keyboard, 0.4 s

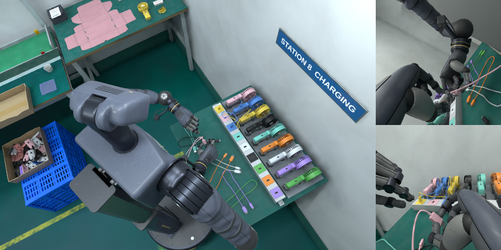R -65 1121 471, -18 58 80, 87 -29 40, 4, tips 20 33 106, 18 59 108, 6 45 62, -10 43 56, -22 42 51. L -102 1060 509, 63 73 -26, -31 55 78, 8, tips 15 -30 124, 16 -63 125, 6 -44 75, -10 -40 66, -21 -39 60. Base. Camera 1224, -12 88 45, 99 14 0

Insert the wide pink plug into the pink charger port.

R> x4 L> d22 f8 s14 e6 l3
